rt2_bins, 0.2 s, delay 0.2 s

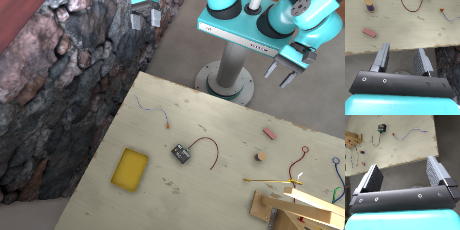R 489 -293 237, 73 38 -57, 14 -90 -41, 94. L 461 220 191, 75 -16 -64, -12 -99 10, 52. Camera 899 122 772, -25 -24 -94, -51 86 -8

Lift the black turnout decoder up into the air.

0 164 136 126 120 128 119 0 144 124 122 139 115 127 152
